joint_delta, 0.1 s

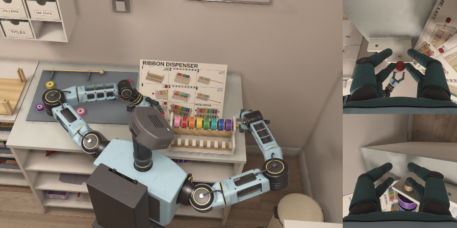R joints 112 51 -118 95 -90 43 22, 623 -208 102, 54 25 -81, -73 -34 -59, 29, tips 19 -23 131, 19 23 131, -19 22 131, -19 -22 131. L joints 113 78 -112 128 -72 50 68, 434 161 119, 27 -58 -77, 91 42 0, 30, tips 19 23 131, 19 -23 131, -19 -17 133, -19 19 133. Torso joints 570. Base. Camera -566 -425 1544, 57 29 -77, 48 -88 2

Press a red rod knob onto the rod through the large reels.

R500499500501499500502501t500500500i500500500m500502500r500500500 L464492478500463455498501t500500500i500500500m500511497r500490497 B500500500
